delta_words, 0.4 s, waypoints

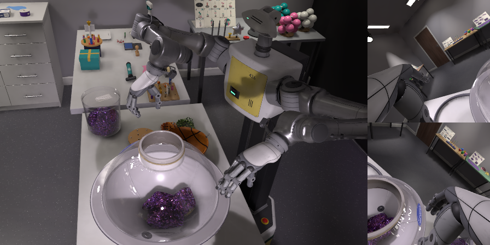R -95 701 955, 19 98 7, -93 21 -30, 59, tips 12 13 134, 25 89 135, 7 88 135, -11 89 131. L 183 697 611, -31 93 -22, 75 38 54, 104, tips 9 10 133, 25 -112 135, 6 -113 135, -11 -113 131. Base. Camera 1204, 3 62 78, 100 -5 0

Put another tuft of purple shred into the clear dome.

R left 77 down 33 away 135 cw 29 tipleft 2 open 1t500500500i500500500m500501500r500500500 L left 1 tipaway 0 B500500500
